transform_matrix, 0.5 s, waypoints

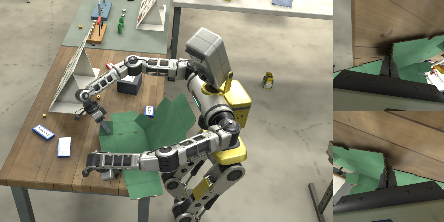R 494 -131 889, -46 37 -80, 7 -89 -45, 2. L 494 127 887, -47 -38 -80, -7 -89 46, 2. Base. Camera 671 1251 2199, -25 -72 -65, -96 26 7
right matrix: 0.885 0.069 -0.461 0.494 0.265 -0.889 0.374 -0.131 -0.384 -0.453 -0.805 0.889; gripper: 0.002
left matrix: 0.883 -0.068 -0.465 0.494 -0.268 -0.886 -0.378 0.127 -0.387 0.459 -0.800 0.887; gripper: 0.002
base: 0.000 0.000 0.000

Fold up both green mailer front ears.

right matrix: 0.922 0.290 -0.256 0.487 0.385 -0.750 0.538 -0.135 -0.036 -0.595 -0.803 0.893; gripper: 0.000
left matrix: 0.926 -0.282 -0.250 0.487 -0.376 -0.751 -0.543 0.133 -0.034 0.597 -0.801 0.892; gripper: 0.000
